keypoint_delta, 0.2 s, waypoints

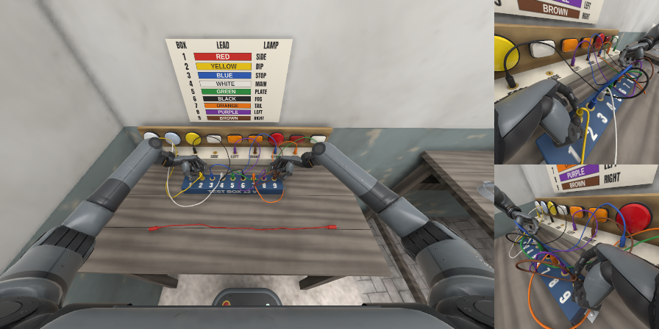R 119 567 431, -58 69 -43, -49 13 86, 0, tips 14 35 109, 25 57 110, 6 45 63, -13 42 57. L -199 575 439, 56 70 -45, -50 -15 -85, 1, tips 17 -32 108, 25 -56 109, 6 -45 63, -14 -42 57. Base. Head 0 49. Camera 631, 0 75 66, 100 0 0

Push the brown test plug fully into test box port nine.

R500493501500500500500500500t507522485i498478483m500500500r500499500 L501507502502501504498500496t504477487i498520486m500500500r500501500 B500500500 E501500
